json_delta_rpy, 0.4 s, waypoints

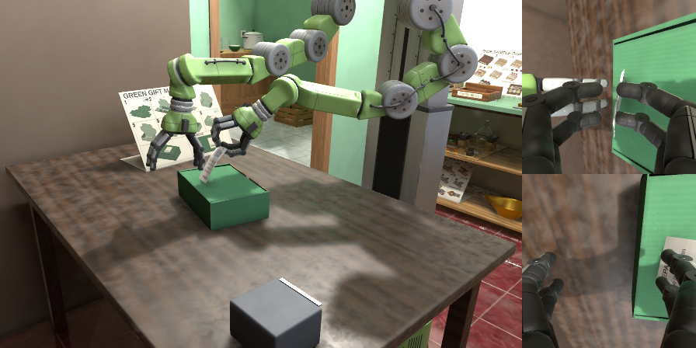R 695 -38 146, 15 0 -99, -99 -2 -15, 120, tips 18 -68 147, 18 67 147, -18 67 147, -18 -67 147. L 566 -43 179, 68 -34 -65, -69 0 -72, 13, tips 19 15 130, 18 -14 130, -18 -15 131, -18 15 130. Base. Camera 1003 1071 544, -43 -83 -35, -89 45 2

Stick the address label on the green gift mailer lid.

{"right": {"position": {"x": -0.1, "y": 0.1, "z": 0.1}, "thumb": {"thumb_x": 0.0, "thumb_y": 0.8, "thumb_z": 0.0}, "index": {"index_x": 0.0, "index_y": -0.3, "index_z": 0.0}, "middle": {"middle_x": 0.0, "middle_y": -0.1, "middle_z": 0.1}, "ring": {"ring_x": 0.0, "ring_y": 0.1, "ring_z": 0.1}}, "left": {"position": {"x": -2.1, "y": 0.7, "z": -3.3}, "rotation": {"roll": -7.8, "pitch": -5.3, "yaw": 5.3}, "thumb": {"thumb_x": 0.0, "thumb_y": -0.1, "thumb_z": 0.0}, "index": {"index_x": 0.0, "index_y": -0.3, "index_z": 0.4}, "middle": {"middle_x": 0.0, "middle_y": -0.7, "middle_z": 0.3}, "ring": {"ring_x": 0.0, "ring_y": 0.0, "ring_z": 1.0}}}
